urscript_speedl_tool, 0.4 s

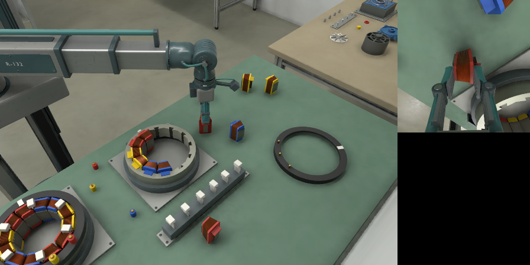R 11 693 735, 0 100 0, 8 0 -100, 29. Base. Camera 767, -1 73 69, 100 1 0

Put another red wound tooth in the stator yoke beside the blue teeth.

speedl(in_tool([-0.025, 0.048, -0.172, 0.00, 0.00, -0.18]), a=5)
rq_move(253)
set_base([0.000, 0.000, 0.000])
